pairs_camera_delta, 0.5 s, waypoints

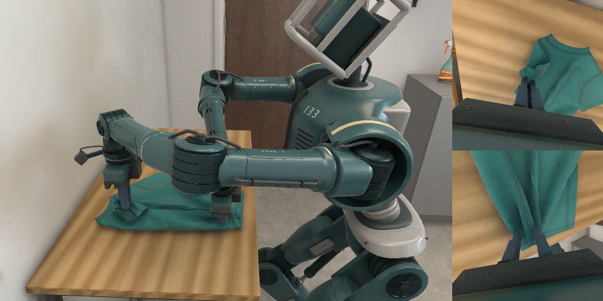R -7 164 939, 2 66 75, 4 -75 66, 29. L -248 128 900, -1 89 46, 4 -46 89, 4. Base. Camera 1373, 1 -89 -46

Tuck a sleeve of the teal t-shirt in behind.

R: position x=+0 y=+0 z=+3 rotation rx=-0.2 ry=-0.1 rz=+0.1 grip=-15 | L: position x=+0 y=+0 z=+0 grip=+2 | base forward=+0 left=+0 turn_left=+0.0
